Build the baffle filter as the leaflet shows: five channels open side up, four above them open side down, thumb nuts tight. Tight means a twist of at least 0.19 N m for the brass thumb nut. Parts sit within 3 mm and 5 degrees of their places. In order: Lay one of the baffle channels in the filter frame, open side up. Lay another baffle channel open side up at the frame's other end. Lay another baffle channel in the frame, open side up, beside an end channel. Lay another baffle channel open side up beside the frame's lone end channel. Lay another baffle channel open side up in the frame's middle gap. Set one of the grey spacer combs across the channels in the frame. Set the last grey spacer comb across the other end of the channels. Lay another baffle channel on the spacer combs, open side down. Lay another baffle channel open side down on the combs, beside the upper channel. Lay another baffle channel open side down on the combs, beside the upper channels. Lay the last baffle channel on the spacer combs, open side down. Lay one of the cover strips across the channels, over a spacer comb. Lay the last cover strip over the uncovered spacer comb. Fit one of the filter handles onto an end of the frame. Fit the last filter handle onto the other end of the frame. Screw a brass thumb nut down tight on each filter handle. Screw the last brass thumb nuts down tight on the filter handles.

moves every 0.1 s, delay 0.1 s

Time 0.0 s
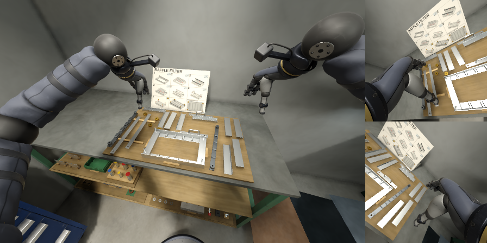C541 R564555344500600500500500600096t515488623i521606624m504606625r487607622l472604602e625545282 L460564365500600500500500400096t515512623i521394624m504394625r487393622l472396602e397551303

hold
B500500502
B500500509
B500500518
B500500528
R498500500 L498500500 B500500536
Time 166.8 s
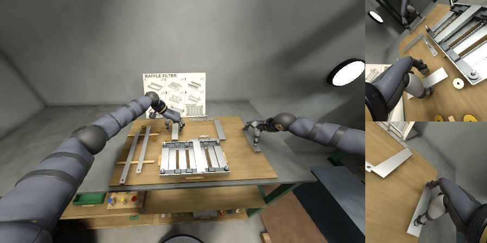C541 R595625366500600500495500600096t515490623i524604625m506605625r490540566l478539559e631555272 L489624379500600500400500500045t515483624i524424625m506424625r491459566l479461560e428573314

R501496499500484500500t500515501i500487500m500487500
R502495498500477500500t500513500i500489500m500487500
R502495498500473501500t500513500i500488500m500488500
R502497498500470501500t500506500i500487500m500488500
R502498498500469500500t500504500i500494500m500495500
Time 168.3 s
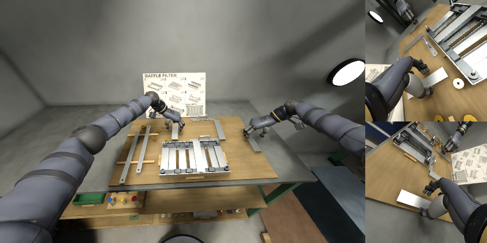C541 R597623362499600500400499505044t515518624i524577625m506577625r490540567l479539559e619562289 L489624379500600500400500500045t515483624i524424625m506424625r491459566l479461560e428572314

R501501499500493499500r500500499
R500500500500496500500
hold
hold
hold
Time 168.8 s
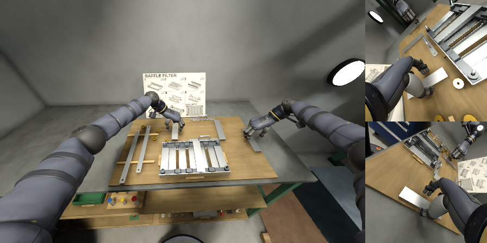C541 R598624362499600500400500495045t515517624i524577625m506577625r490540566l479539559e618562291 L489624379500600500400500500045t515483624i524424625m506424625r491459566l479461560e428572314

R500501499
R500502499
R500504500
R500505500
R500505500e499498501
R500505500
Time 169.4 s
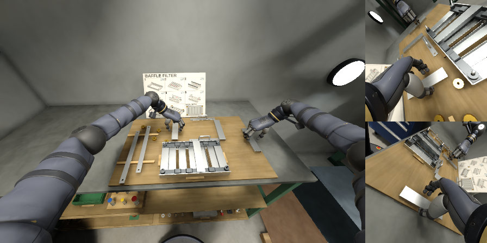C541 R598626362500600500400500495045t515517624i524577625m506577625r490540566l479539559e617563291 L489624379500600500400500500045t515483624i524424625m506424625r491459566l479461560e428572314

R500505500
R500506500
R500505500
R500505500
R500504500
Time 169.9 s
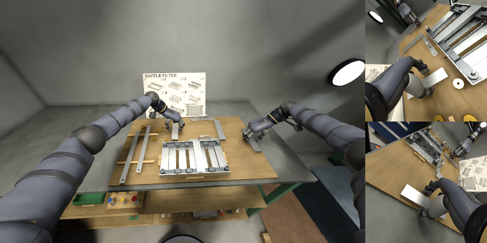C541 R598628362500600500400500495045t515517624i524577625m506577625r490540566l479539559e617564291 L489624379500600500400500500045t515483624i524424625m506424625r491459566l479461560e428572314

hold
hold
R500500499
hold
hold
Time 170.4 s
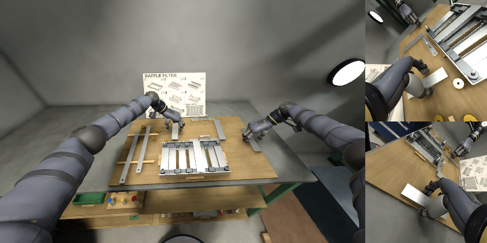C541 R598629362500600500400500495045t515517624i524577625m506577625r490540566l479539559e617564291 L489624379500600500400500500045t515483624i524424625m506424625r491459566l479461560e428572314

Rt500505500i500495500m500496500 L500500500500499500500
hold
Ri500495500m500496500
Rt500504500i500495500m500496500
Rt500504500i500495500m500496500
Ri500499500m500496500
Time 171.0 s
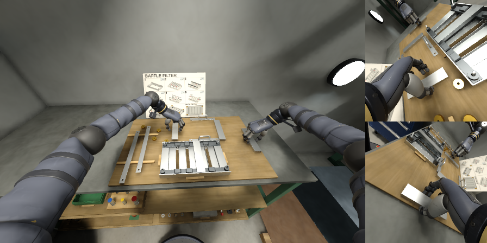C541 R598629362500600500400500495034t515522624i524571626m506572625r490540566l479539559e617564291 L490624379500600500400500500045t515483624i524424625m506424625r491459566l479461560e427572314

Rt500501500i500498500m500501501
R500499500t501511498i499493499m500496499r500500499l500500499
R500492500t502523494i498488497m500491497r500500497l500500498
R497485499t503531489i498484495m500486494l501500497
R482479494t503529490m500487495r500500497
R466476489499500499500t503530490i498483495m499486495r500500497l501501497
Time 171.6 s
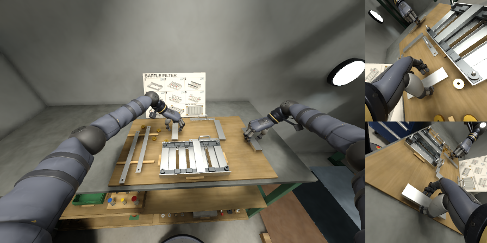C541 R596625362500600500400500495030t515525624i524570626m506570625r490540563l479539557e619562289 L489624379500600500400500500045t515483624i524424625m506424625r491459566l479461560e427572314

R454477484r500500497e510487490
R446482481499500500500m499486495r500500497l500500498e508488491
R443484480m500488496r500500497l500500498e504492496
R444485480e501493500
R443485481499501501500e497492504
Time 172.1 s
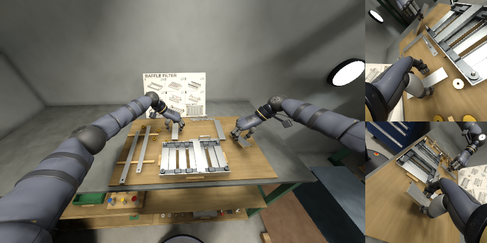C541 R570615353501600499400501495029t515525624i523570626m506568624r490540559l479539554e622556286 L490624379500600500400500500045t515483624i524424625m506424625r491459566l479461560e427573314

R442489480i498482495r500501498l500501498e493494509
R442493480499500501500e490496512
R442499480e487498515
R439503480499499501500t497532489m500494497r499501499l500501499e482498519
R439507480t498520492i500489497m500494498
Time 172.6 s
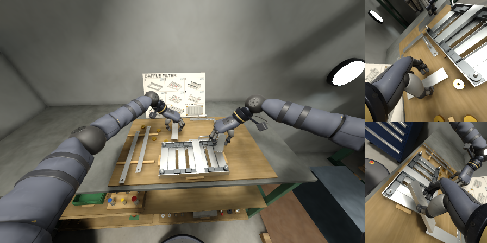C541 R538611342501600497400500496000t518545619i522556622m506558621r491541557l479540551e615553294 L489624379500600500400500500045t515483624i524424625m506424625r491459566l479461560e427572314

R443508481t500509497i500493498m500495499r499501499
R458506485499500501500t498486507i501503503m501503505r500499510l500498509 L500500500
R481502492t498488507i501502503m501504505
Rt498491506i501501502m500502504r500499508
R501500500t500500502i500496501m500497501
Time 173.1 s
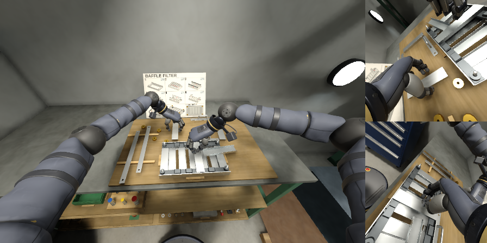C541 R517614335501600496400500495006t515538624i524559626m507559625r490540565l478539559e608554300 L489624379500600500400500500045t515483624i524424625m506424625r491459566l479461560e428572314

R500500500500500500500t500505500i500494500m500495500
R500500500500501500500t500493500i500505500m500505500
R503499501500504500500t500483500i500513500m500515500l501500500
R509498502500509500500t500477500i500521500m500517500
R517497504501516500500i500516500m500515500
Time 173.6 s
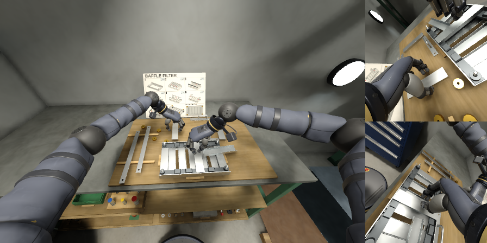C541 R518614335500600496400500500020t515530625i524564626m506565626r490540566l479539560e610554299 L490624379500600500400500500045t515483624i524424625m506424625r491459566l479461560e428572314

R523497506501522500500
R526497506501526500500
R527497507501528500500e520488478
R527498507501528500500
R527498507501528500500
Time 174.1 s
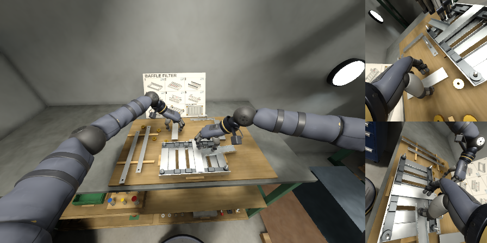C541 R531612339499600498410500544045t515517625i524576626m506576626r490540566l479539560e621548287 L489624379500600500400500500045t515483624i524424625m506424625r491459566l479461560e427572314

R527499507501529500500
R527499507500529499500
R527500507500529499500
R527502508501528499500
R526507507501527499500
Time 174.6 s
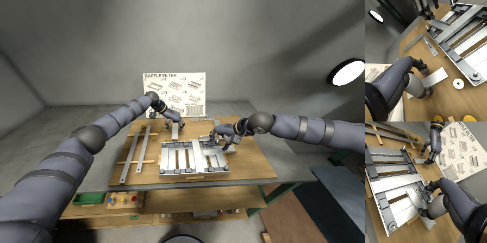C541 R546612342499600500445499584045t515517625i524576626m506577626r490540566l479539560e627549279 L489624379500600500400500500045t515483624i524424625m506424625r491459566l479461560e427572314

R523511506500525499500e503504496
R519513506500521499500e502502499
R515512505500516499500
R509509503500510500500
R505505501500506500500
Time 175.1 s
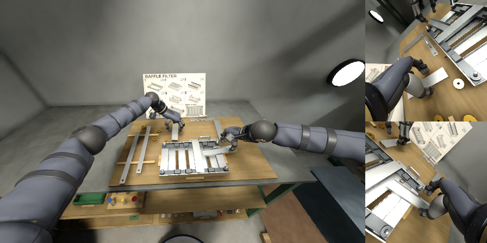C541 R557619346500600500481500598045t515517625i524576626m506577626r490540566l479539560e628552278 L489625379500600500400500500045t515483624i524424625m506424625r491459566l479461560e428573314

hold
hold
hold
hold
R500501500
R500502500
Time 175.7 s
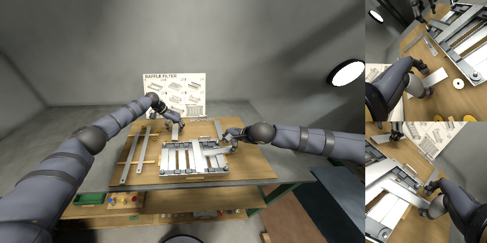C541 R558619346500600501484499599045t515517625i524576626m506577626r490540566l479539560e628552278 L489625379500600500400500500045t515483624i524424625m506424625r491459566l479461560e428573314

R500503499
R500504499
R500506500
R500506500
R500505500
